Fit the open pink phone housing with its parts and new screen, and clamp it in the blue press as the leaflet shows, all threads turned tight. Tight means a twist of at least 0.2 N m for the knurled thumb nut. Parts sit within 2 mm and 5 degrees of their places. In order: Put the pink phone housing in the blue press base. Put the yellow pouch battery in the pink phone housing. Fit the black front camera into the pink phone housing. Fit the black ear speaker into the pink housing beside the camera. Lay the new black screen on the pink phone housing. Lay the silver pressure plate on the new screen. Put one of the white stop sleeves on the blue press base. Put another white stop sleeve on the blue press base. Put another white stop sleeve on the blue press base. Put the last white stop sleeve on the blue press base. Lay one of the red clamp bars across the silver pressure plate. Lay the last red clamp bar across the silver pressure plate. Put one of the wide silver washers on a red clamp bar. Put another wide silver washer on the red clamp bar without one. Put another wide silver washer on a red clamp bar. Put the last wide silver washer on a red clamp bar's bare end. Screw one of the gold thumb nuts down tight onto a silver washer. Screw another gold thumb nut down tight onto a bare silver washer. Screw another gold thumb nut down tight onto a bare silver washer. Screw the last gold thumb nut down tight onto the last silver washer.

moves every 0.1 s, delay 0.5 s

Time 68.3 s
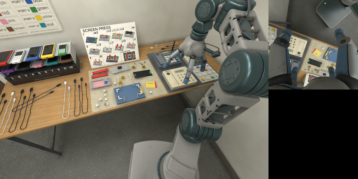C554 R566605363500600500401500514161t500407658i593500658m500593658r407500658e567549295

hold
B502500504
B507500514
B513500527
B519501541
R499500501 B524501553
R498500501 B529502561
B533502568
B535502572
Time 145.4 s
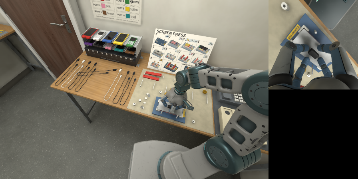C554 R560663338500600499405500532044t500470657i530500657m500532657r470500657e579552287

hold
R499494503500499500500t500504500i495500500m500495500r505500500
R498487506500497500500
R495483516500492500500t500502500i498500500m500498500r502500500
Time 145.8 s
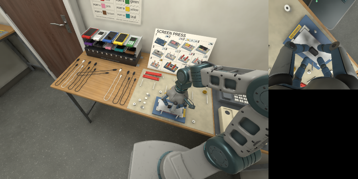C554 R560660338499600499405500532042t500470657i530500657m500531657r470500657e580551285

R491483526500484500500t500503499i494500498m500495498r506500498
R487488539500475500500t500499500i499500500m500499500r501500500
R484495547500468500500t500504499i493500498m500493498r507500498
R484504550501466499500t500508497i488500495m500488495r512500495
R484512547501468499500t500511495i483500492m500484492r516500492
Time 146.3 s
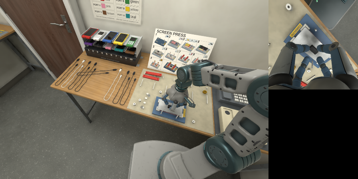C554 R559657340499600500405500531036t500473657i527500658m500528657r473500657e580551284

R487518536501476500500t500498502i505500502m500505502r495500502e487517534
R491522526501484500500
R496520514502492500500
R498516506t500497501
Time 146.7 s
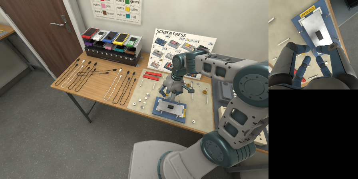C554 R555652354499600499400499498032t500474657i524500657m500524657r476500657e576553295

R499509502
R500503500
hold
hold
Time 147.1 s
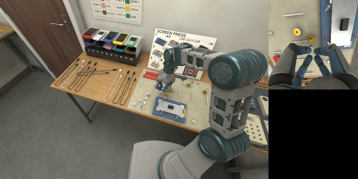C554 R549659370500600499407500463024t500477657i519500655m500520655r480500655e570559311

hold
Rt500502499i498500499m500498499r502500499
Rt500505498i493500497m500494497r507500497
Rt500501500i498500500m500499500r501500500
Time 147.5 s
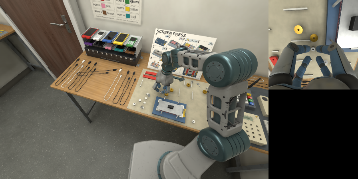C554 R549663372500600500408500460032t500475658i525500657m500525657r475500657e569561313

Rt500503499i495500499m500496499r504500499
Rt500505498i493500497m500493497r507500497
Rt500501501i500500501m500499501r500500501
Rt500499500i500500501m500501500r500500501
Rt500498502i504500503m500503503r496500503
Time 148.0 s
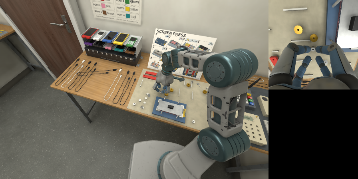C554 R549663372500600500408500461026t500477656i522500656m500522656r479500656e569561313

R501503500t500501500i499500500m500499500r501500500
R501509500t500500501i502500501m500501502r498500501
R502513500499500500500m500501501
R501515500
R500513500
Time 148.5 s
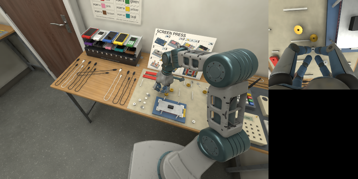C554 R549663372500600500408500461023t500479656i519500656m500520656r480500656e570561313

R500510499
R500505500
R500502500
hold
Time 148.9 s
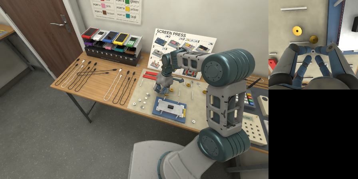C554 R550667372500600500408500461024t500479657i521500657m500521657r479500657e569562314

Rt500505500i495500500m500495500r505500500
hold
Rt500505500i495500500m500495500r505500500
Rt500505500i495500500m500495500r505500500
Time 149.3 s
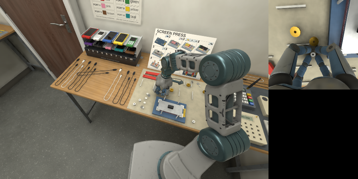C554 R549670372500600499408500461024t500479657i521500658m500521657r478500657e569563316

Rt500505500i495500500m500495500r505500500
Rt500501500i497500500m500499500r501500500
Rt500503498i495500497m500495497r505500497
Rt500506496i490500494m500490494r510500494
Rt500509495i487500493m500487493r513500493
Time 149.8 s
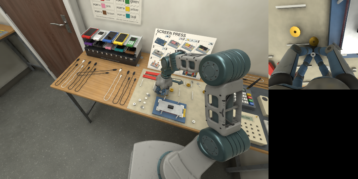C554 R549670372500600500408500461015t500483658i517500658m500517658r483500657e569563316

Rt500508496
Ri488500494
hold
hold
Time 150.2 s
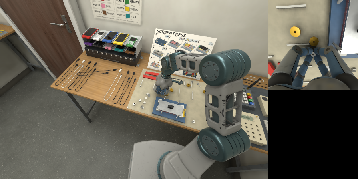C554 R549670372500600500408500461013t500485658i515500658m500516658r484500658e569563316

R500494500
R500488499
R501481497
R501476494
R503470488500501500500
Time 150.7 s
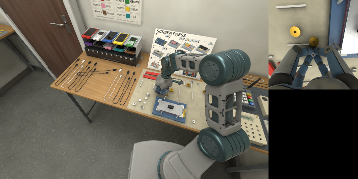C554 R549670372500600500408500461010t500486657i514500657m500515657r485500657e569563316

R504469481
R506475472500502500500
R507484467499502500500
R506495472499502500500
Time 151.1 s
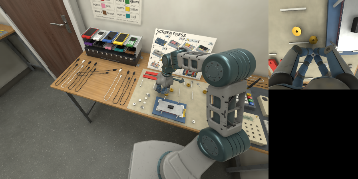C554 R550665371500600500408500461010t500486657i514500657m500515657r485500657e569562314

R505503481
R502505491
hold
hold
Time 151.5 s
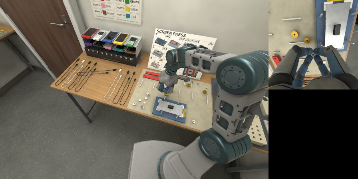C554 R551653362500600501407500463010t500486657i514500657m500515657r485500657e573556303

hold
hold
hold
R500503500
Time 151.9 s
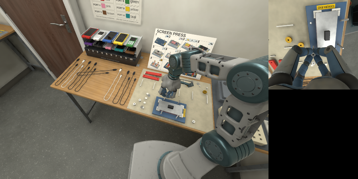C554 R553654355500600500407500464010t500486657i514500657m500515657r485500657e575553296

R500506500
R500507500
R500506500
R500505500
R500504500
R500503500
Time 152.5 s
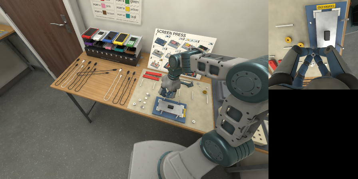C554 R553655355500600500407500464010t500486657i514500657m500515657r485500657e575554296

R500503500
hold
R500501500
hold
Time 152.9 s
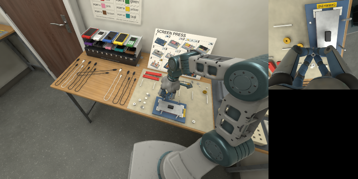C554 R553657355500600500407500464010t500486657i514500657m500515657r485500657e575554298

hold
R500504500
R500508500
R500511500
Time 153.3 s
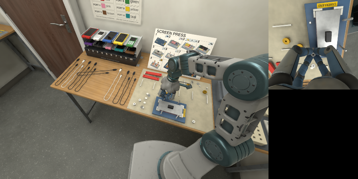C554 R553658355500600500407500464010t500486657i514500657m500515657r485500657e575554298

R500510500501500500500
R500509499
R500506499
R500503500
hold
